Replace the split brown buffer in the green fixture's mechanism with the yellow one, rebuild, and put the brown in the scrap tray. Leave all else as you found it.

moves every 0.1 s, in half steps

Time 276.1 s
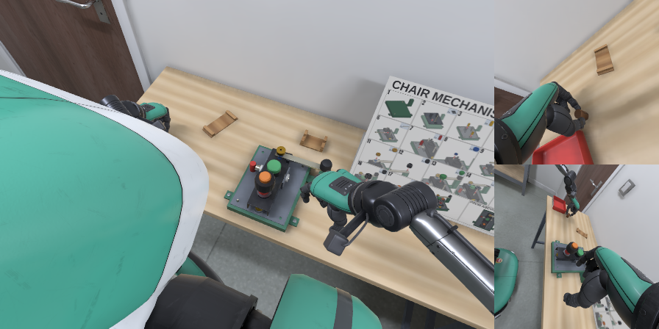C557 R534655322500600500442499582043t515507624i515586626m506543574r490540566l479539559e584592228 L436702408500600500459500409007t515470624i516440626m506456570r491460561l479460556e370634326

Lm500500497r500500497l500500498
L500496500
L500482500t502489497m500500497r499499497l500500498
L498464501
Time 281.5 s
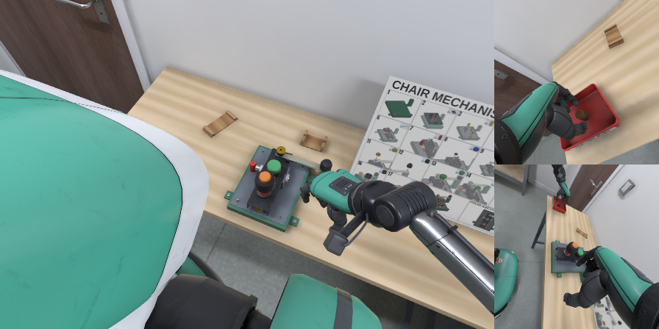C557 R534655322500600500442499582043t515507624i515586626m506543574r490540566l479539559e584592228 L410699400500600500458500409023t515480624i515427626m507456573r490458564l479462558e352615319

L495440493m499500501l500500501
L492434486500498500500r500501501
L495446478l500499501e485380535
L502462471500502500500r500501501e510350566
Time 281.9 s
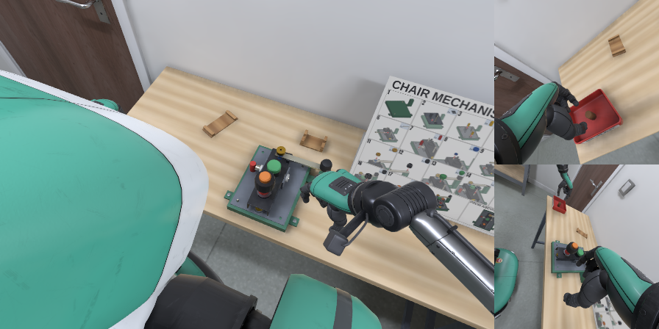C557 R534655322500600501442499582043t515507624i515586626m506543574r490540566l479539559e584592228 L409687397500600500459501409023t515480624i515427626m506456574r490459565l478461559e347597322

Re502498499 L500468465498502501500e524356559
L493468464e521392528
L487462456
L484448435
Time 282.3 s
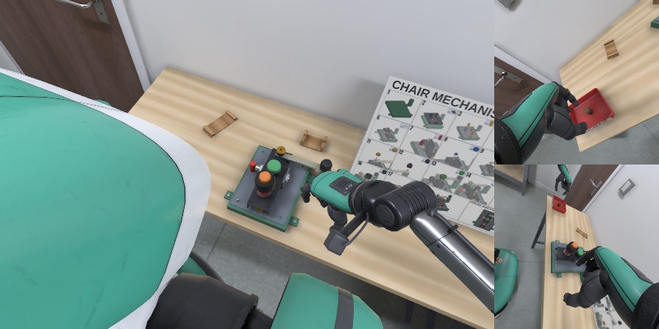C557 R534656322500600500442500582043t515507624i515586626m506543574r490540566l479539559e584592228 L409681390500600500459500409023t515480624i515427626m506456574r490460566l478461560e351573329

L483444431
L487456442
L493476464
L498490486
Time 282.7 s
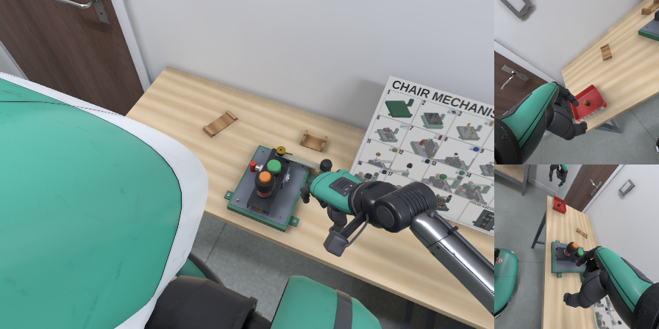C557 R534655321500600501442499582043t515507624i515586626m506543574r490540566l479539559e584592228 L406671378500600501459500409023t515480624i515427626m506456574r490460566l478461560e351560322

hold
hold
hold
hold
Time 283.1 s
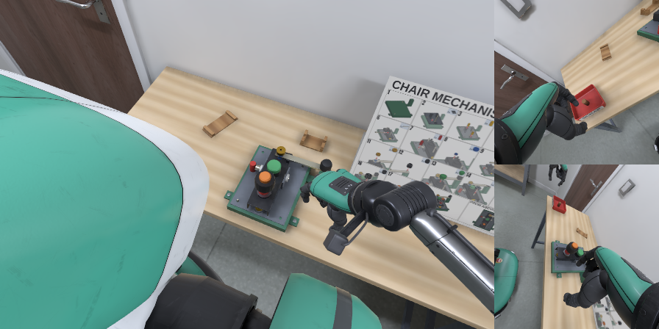C557 R534655322500600500442500582043t515507624i515586626m506543574r490540566l479539559e584592228 L406671378500600500459500409023t515480624i515427626m506456574r490460566l478461560e351559322

hold
hold
hold
L516502502499500498500t500497500i500504499
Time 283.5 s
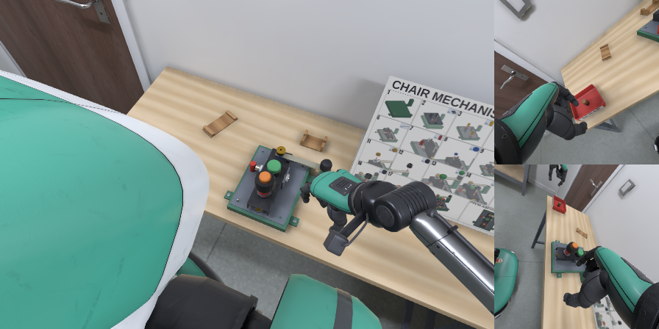C557 R534655322500600501442499582043t515507624i515586626m506543574r490540566l479539559e584592228 L406671378500600500459500409023t515480624i515427626m506456574r490460566l478461560e351559322

L536504502498500496500t500493499i500509498m500500498r500500499l501500499
L562506501498500495500t500498500i500503500m501500500r499500500l501500500
L581508501497500493500t500495499i500505499m500500499r500500499l500500499
L592510501497498493500t500502501i500497501m500500501r500500501l500500501
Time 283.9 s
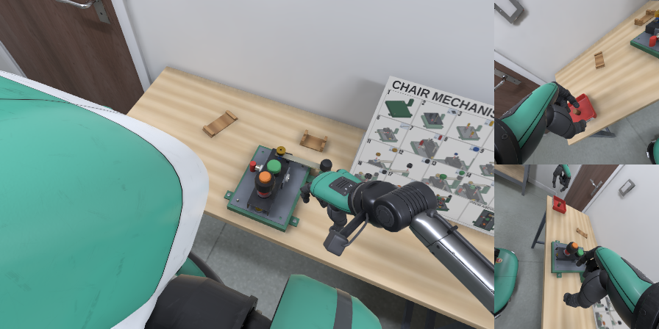C557 R534655322500600501442499582043t515507624i515586626m506543574r490540566l479539559e584592228 L420673378504600498459499409015t515475624i515433625m506456573r490460565l479461559e351566327

L592510501497498493500t500502500
L589510502497498493500m500500501
L582510503497498493500t500501500e496680471
L580510502499500492500e521660478
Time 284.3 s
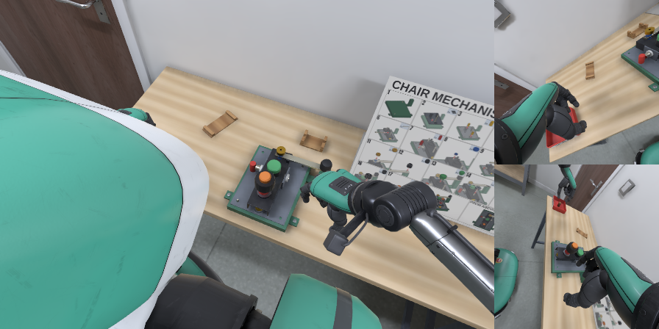C557 R534655322500600501442499582043t515507624i515586626m506543574r490540566l479539559e584592228 L438675378509599495460499408019t515477624i515429626m506456574r490460566l479461560e349597325

L594508500499500492500e545642493
L609512500496500491500
L621512501496500491500
L621512501498500490500
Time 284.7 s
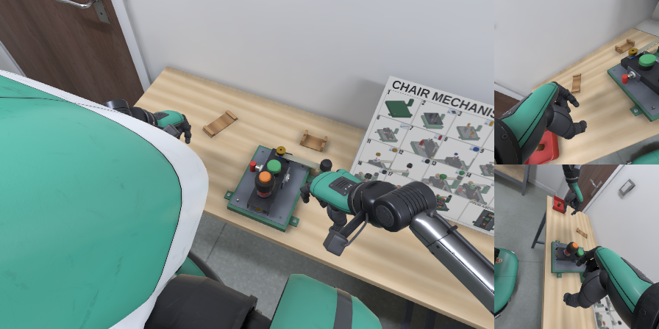C557 R534655322500600500442500582043t515507624i515586626m506543574r490540566l479539559e584591228 L461678378515599492460498408019t515477624i515429626m506456574r490460566l479461560e362626325

L620512499497498488500
L617514498497498488500
L611518499496498491500
L598522498497498493500
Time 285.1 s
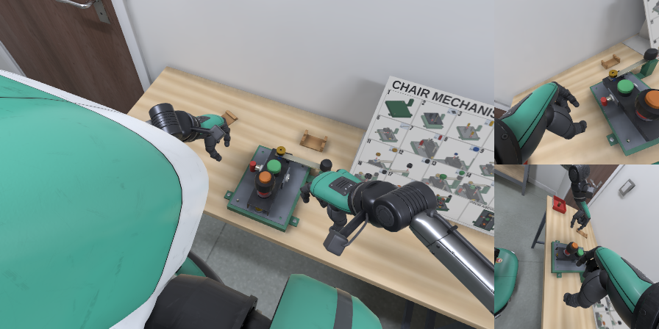C557 R534655322500600500442500582043t515507624i515586626m506543574r490540566l479539559e584591228 L485681378522597489461498408019t515477624i515429626m506456574r490460566l479461560e383641328

L583526496
L574530494501500497500
L560530493
L545526493
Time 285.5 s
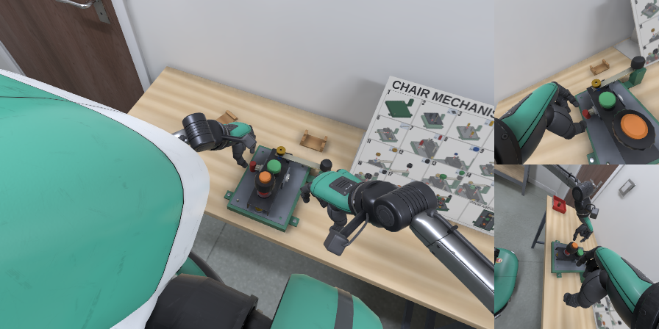C557 R534655322500600500442499582043t515507624i515586626m506543574r490540566l479539559e584591228 L500687377523597488461498408019t515477624i515429626m506456574r490460566l479461560e398646329

L529516496
L513508499
hold
hold
hold
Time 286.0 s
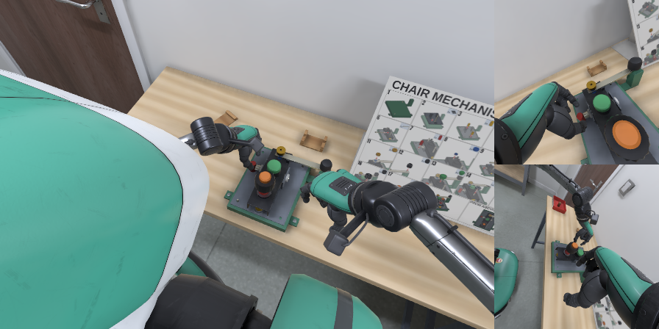C557 R534655322500600501442499582043t515507624i515586626m506543574r490540566l479539559e584591228 L502689376523597489461499408019t515477624i515429626m506456574r490460566l479461560e402647328

hold
hold
L502510499
L504522500e501500502
L506532499
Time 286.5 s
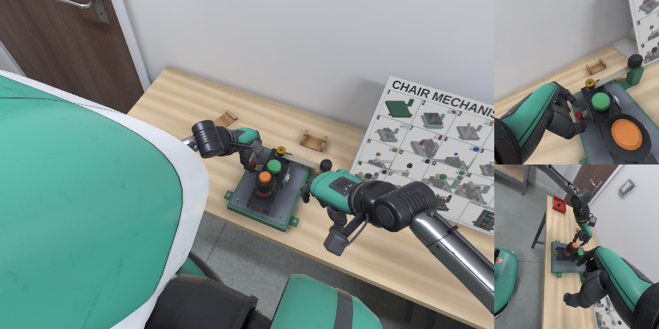C557 R534655322500600500442499582043t515507624i515586626m506543574r490540566l479539559e584591228 L503692376523597489461499408019t515477624i515429626m506456574r490460566l479461560e402647328

L506534499
L505532498
L505524498
L504512498
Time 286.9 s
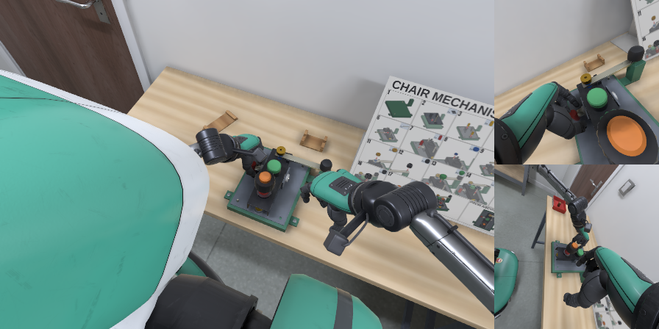C557 R534655322500600501442499582043t515507624i515586626m506543574r490540566l479539559e584591228 L504698376523597489461498408019t515477624i515429626m506456574r490460566l479461560e404648327

hold
L500500500
hold
Lt500497500i500504500
Lt500495500i500506500
Lt500495500i500506500
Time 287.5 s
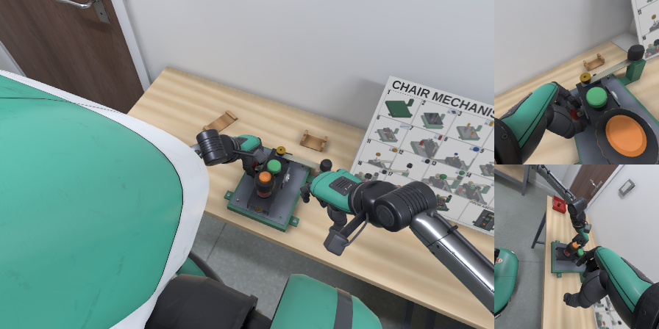C557 R534655322500600501442499582043t515507624i515586626m506543574r490540566l479539559e584591228 L504698376523597489461499408015t515475624i515432626m506456574r490460566l479461560e404648327

Lt500495500i500507500
Lt500496500i500507500
Lt500496500i501507500
Lt500496500i500502499
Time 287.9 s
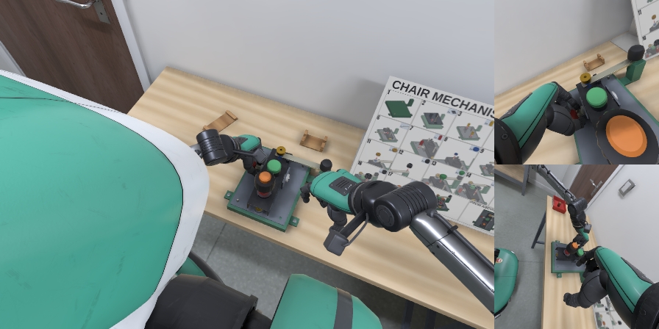C557 R534655322500600500442499582043t515507624i515586626m506543574r490540566l479539559e584591228 L504698376523597489461499408007t515469624i515439627m506456574r490460566l479461560e404648327

Lt500496500
Lt500495500
Lt500498499i501506499
Lt501492497i502513497m500500498r500500498l500500498
